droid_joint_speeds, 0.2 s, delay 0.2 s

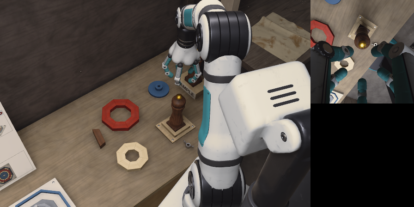R joints 48 23 105 0 52 168, 403 -385 320, 0 0 -100, -80 60 0, 59, tips 0 -37 147, 36 -11 147, 22 30 147, -22 30 147, -35 -11 147. Torso joints 813. Base. Camera -62 455 1311, 36 -52 -77, -80 -59 3

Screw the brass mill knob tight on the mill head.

done
